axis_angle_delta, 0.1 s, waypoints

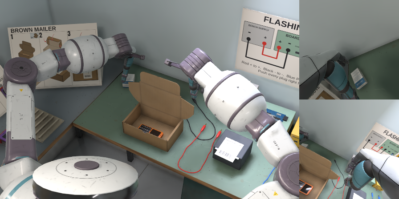R 793 33 290, -1 10 -99, 100 6 -1, 20, tips 21 38 153, 30 78 154, 6 78 154. L 946 486 94, -6 15 -99, -91 -40 0, 119, tips 21 12 152, 30 -127 155, 6 -128 155. Base. Camera -203 -472 1306, 59 43 -69, 56 -83 -4

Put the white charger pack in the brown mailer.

right position: 0.0 0.0 0.0; rotation: -0.95 -0.26 -0.15 0.2; gripper: 2.0; thumb: 0.0 0.0 0.0; index: 0.0 0.0 0.0; middle: 0.0 0.0 0.0
left position: 1.4 0.0 -2.4; rotation: 0.34 -0.14 0.93 3.4; gripper: 11.8; thumb: 0.0 0.0 0.0; index: 0.0 -0.2 0.0; middle: 0.0 0.1 0.0
base: 0.0 0.0 0.0
